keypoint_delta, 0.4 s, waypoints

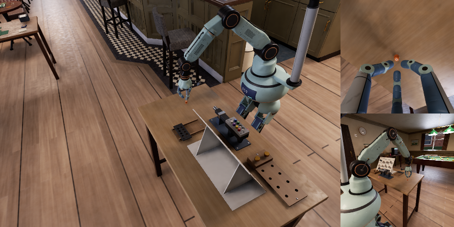R 33 944 1199, -1 100 0, -70 -1 -72, 19, tips 0 -18 146, 15 9 147, -16 8 146. Base. Camera 1003, -5 67 74, 100 8 0

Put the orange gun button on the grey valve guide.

R502537501503500502496501496t500498500i502501500m498501500 B500500500
